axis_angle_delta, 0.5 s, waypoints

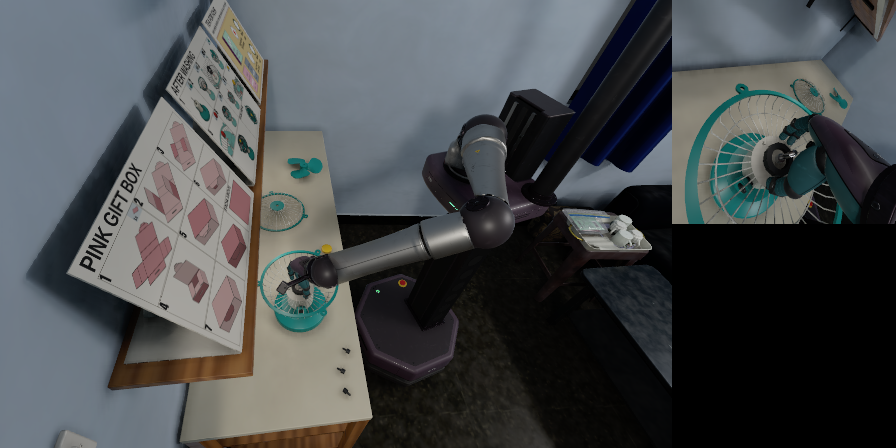R 580 41 137, 1 0 -100, 15 -99 0, 61, tips 15 9 124, 24 84 126, 6 84 126, -10 40 66, -22 39 60. Base. Camera 730 540 957, -30 -62 -73, -93 37 8

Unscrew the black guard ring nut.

position: 0.1 0.0 0.0; rotation: -0.01 0.02 1.00 5.6; gripper: 4.7; thumb: -0.1 0.3 0.0; index: 0.0 -1.0 0.0; middle: 0.0 -0.9 0.0; ring: 0.0 0.0 -0.1; little: 0.0 0.0 0.0
base: 0.0 0.0 0.0
